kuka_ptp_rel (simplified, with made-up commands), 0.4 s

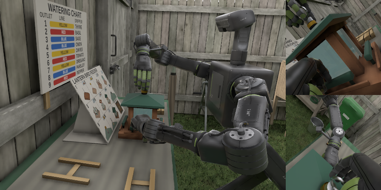R joints 102 31 -77 96 118 -73 -26, 415 -5 1050, 1 2 -100, -7 100 2, 38, tips 16 20 124, 21 73 125, 4 73 125, -12 73 122, -28 76 109. L joints 63 65 -81 115 139 -24 -71, 420 97 868, 17 -55 -82, -25 78 -57, 25, tips 16 -19 107, 16 -75 107, 6 -43 74, -10 -40 66, -21 -39 60. Torso joints 330. Base. Camera 415 971 1271, 1 -97 -26, -100 -2 4

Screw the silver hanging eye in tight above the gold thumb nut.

R: PTP_REL {A1 -3.38, A2 -12.15, A3 4.10, A4 -19.08, A5 9.40, A6 -23.66, A7 -37.47}
R: GRIP(22.5)
R: SET_thumb({thumb_x -0.8, thumb_y 8.9, thumb_z 0.1})
R: SET_index({index_x 0.2, index_y -9.4, index_z 0.4})
R: SET_middle({middle_x 0.0, middle_y -8.1, middle_z 0.1})
R: SET_ring({ring_x 0.0, ring_y -8.9, ring_z 0.1})
R: SET_little({little_x 0.1, little_y -8.2, little_z 0.0})
L: PTP_REL {A1 -0.04, A2 -0.04, A3 -0.02, A4 -0.02, A5 -0.03, A6 0.05, A7 -0.03}
L: GRIP(10.1)
